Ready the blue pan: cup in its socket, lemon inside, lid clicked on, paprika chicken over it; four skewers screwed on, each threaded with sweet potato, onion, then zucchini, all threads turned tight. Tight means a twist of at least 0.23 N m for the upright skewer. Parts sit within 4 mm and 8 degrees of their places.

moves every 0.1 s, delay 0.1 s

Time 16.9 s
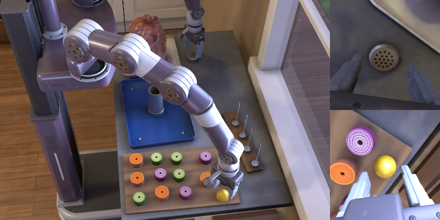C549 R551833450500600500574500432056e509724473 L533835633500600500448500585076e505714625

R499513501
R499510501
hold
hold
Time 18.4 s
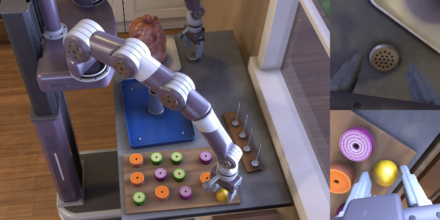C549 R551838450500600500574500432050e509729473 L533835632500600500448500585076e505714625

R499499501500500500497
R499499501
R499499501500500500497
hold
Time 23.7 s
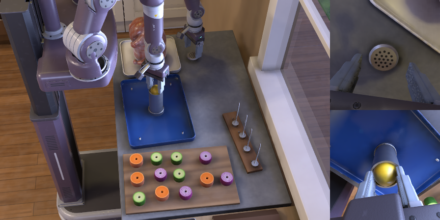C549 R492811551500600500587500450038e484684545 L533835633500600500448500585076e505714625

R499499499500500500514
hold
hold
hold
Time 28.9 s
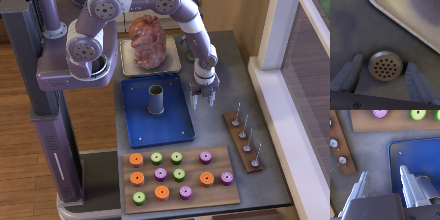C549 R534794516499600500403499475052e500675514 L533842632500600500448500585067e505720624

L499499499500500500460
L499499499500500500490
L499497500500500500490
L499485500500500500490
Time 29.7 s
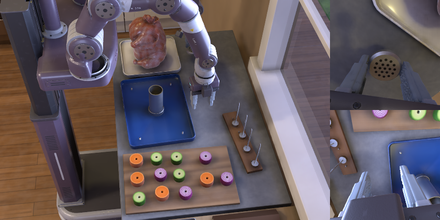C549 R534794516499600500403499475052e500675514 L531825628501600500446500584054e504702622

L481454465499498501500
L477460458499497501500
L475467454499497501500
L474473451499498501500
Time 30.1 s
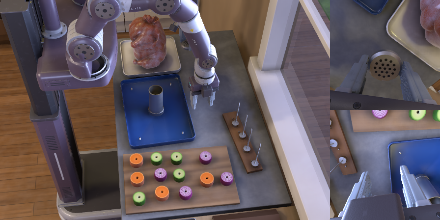C549 R534794516499600500403499475052e500675514 L522807611501600500443500582054e500683609

L473479449499498501500
L472483446500497501500
L471488446500497501500
L470492445499497501500
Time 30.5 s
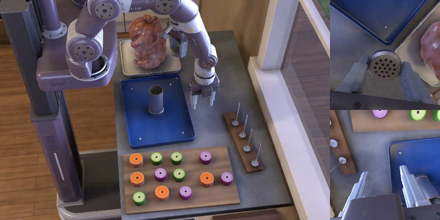C549 R534794516499600500403499475052e500675514 L511800589500600501440500580054e494675592

L471496445499497500500
L470501445
L470504446499498501500
L473508450
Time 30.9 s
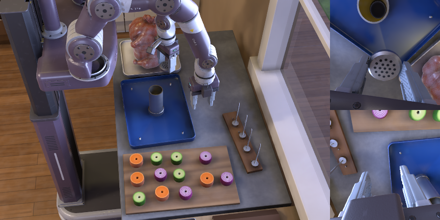C549 R534794516499600500403499475052e500675514 L499800566500600500437500578054e487674573

L476511457499498500500
L482510468
L489506479
L494503489
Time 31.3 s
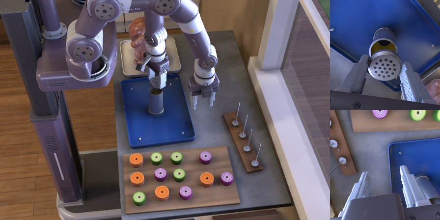C549 R534794515499600500403499475052e500675514 L492804552500600500436500576054e482678561

hold
hold
hold
L499499500
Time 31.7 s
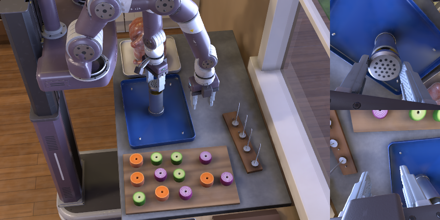C549 R534794516499600500403499475052e500675514 L492805551500600500436500577054e482678560

hold
L499502501
L499504502
L499505502
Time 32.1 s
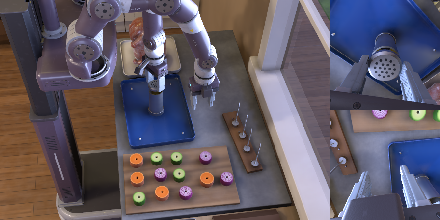C549 R534794515499600500403499475052e500675514 L492806551500600500436500577054e482679560

L499505501
L499505501
L499505501
L499505501
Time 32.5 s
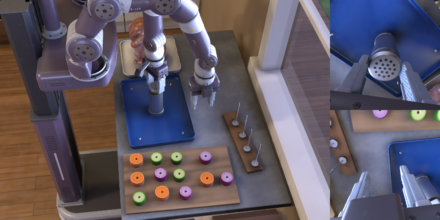C549 R534794516499600500403499475052e500675514 L492808551500600500436500577054e483682559

L499505501
L499505501
L499505501
hold
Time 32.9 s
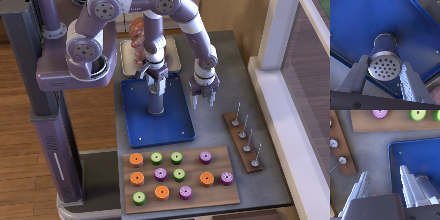C549 R534794516499600500403499475052e500675514 L492810552500600500436500577054e483684559

L499499501
hold
hold
hold
hold
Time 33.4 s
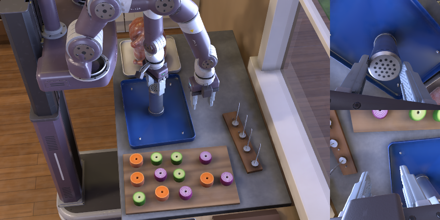C549 R534794516499600500403499475052e500675514 L492810552500600500436500577054e483684559

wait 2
L499502500
L499505500
L499507500
L499509501
L499510501
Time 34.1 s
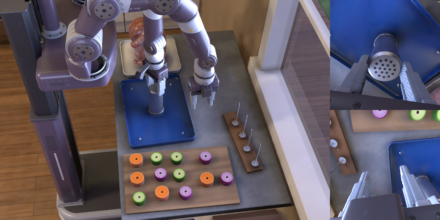C549 R533794516499600500403499475052e500675514 L492811552500600500436500576055e484685558

L499509501
L499509500
L499510500
L499510501500500500500
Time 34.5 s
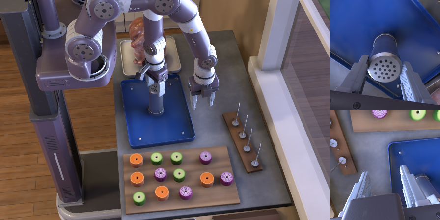C549 R533794516499600500403499475052e500675514 L492812552500600500435500576054e484685558

hold
L499511500
hold
hold
L500500500500500500500
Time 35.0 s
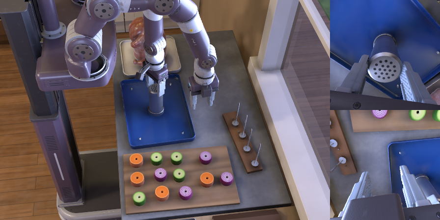C549 R533794516499600500403499475052e500675514 L492812552500600500435500576054e484685558

hold
L500500500
hold
hold
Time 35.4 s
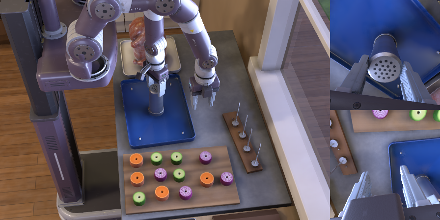C549 R534794515499600500403499475052e500675514 L492812552499600500435499576054e484685558

L499499501
hold
hold
hold
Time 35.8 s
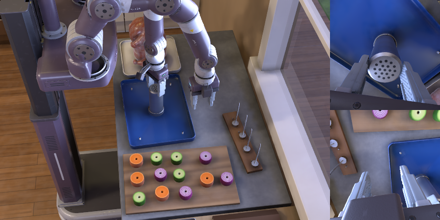C549 R534794515499600500403499475052e500675514 L492812552499600500435499576054e484685558

R499499501500500500497 L499499501500500500518
hold
R499499501500500500497
hold
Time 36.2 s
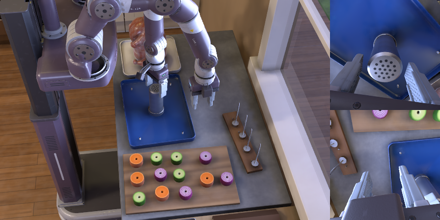C549 R534794516499600500403499475046e500675514 L492812552499600500435499576072e484685559

R498499501500500500497
hold
R499500500500500500497
hold
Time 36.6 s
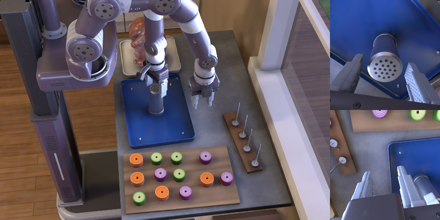C549 R534794516499600500403499475040e500675513 L492812552499600500435499576072e484685559

R499499501500500500497
hold
R496500506 L498494501
R490504518502500499500 L498479502501499502500
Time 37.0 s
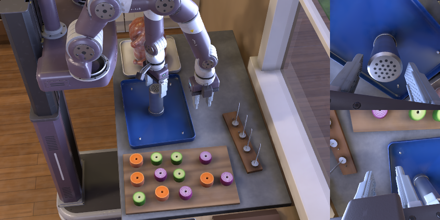C549 R533794516499600501403499475037e500675514 L492811552499600500435499576072e484684559

R482507532504500500500 L498464507502497505500
R475510545506500501500 L496454519502494508500
R472512553507500501497 L494452532501491509500
R470514556509500502500 L493456543499490509500
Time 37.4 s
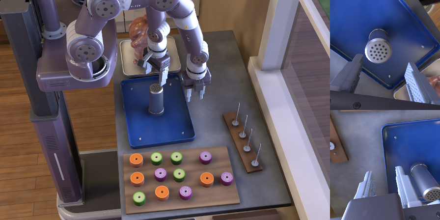C549 R524799533498600508403500475034e498677523 L491793559490599502430491571072e481669569

R470513556510500503500 L493465551497489509500e502469549
R469512556511500503500 L492472556495487508500e503476553
R470512556512500502500 L491478558494487507500e502480556
R470512556512500502500 L490483560493486506500e500486558
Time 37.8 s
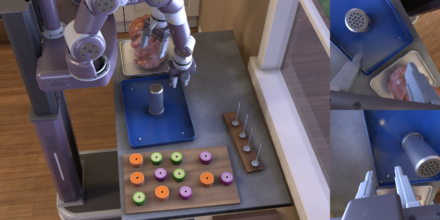C549 R512805556494598521403500476034e491684533 L488781581479597491420488558072e481657591

R469511557512500503500 L490487561493486505500
R469510556512500503500 L490492562492486504500
R470510556512500502500 L489496563492486503500
R470511555511500502500 L490500563492486502500
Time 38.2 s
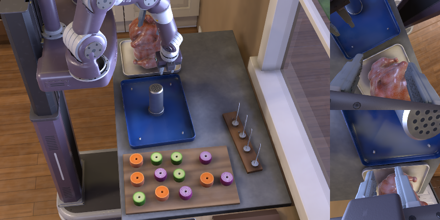C549 R499810580491593536403500476034e482693542 L484777607478594473410490542072e479656618

R471512553510500502500 L490503562492486501500
R473513549509500502500 L490507561493486501500
R477513540507500502500 L490511560494487500500
R483511528505500501500 L490515559494488499500
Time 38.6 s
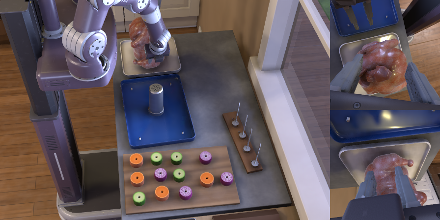C549 R488816601488588545403500476034e475703550 L481779633484589457403494523072e473662642

R490507518504500501500 L491520557495488499500
R495503508 L491528554496489499500
L492536547497490498500
L494547534499492498500
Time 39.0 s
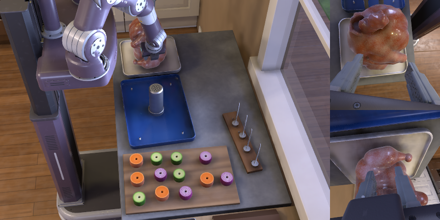C549 R485818606487587548403499476034e473706552 L478791656494585448400498508072e466678662

L496553520501494498500
L498552508
L498546502503499499500
L499534500
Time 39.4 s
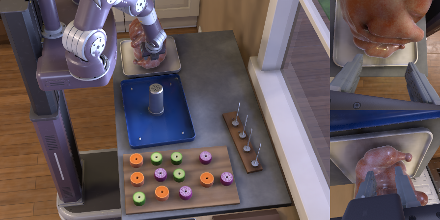C549 R485818606488587548403500476034e473706552 L477812661498585448400499502072e466698670

L499521499
L499509499502500499500
hold
hold
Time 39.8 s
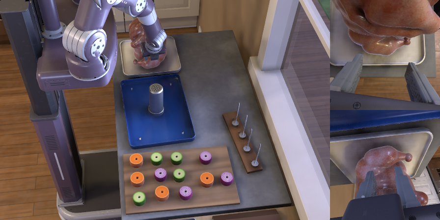C549 R485818606487587548403500476034e473706552 L477818662499587450400500503072e466702671

hold
hold
hold
L499499498
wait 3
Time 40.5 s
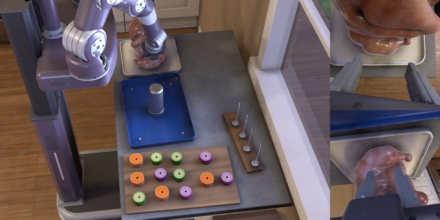C549 R485818606487587548403500476034e473706552 L477818661499587450400500502072e466702671

R497500505500501499500 L501500491500500500463
R495501511 L502501483
R495501512 L502501481500501499500
R496501508 L502500483
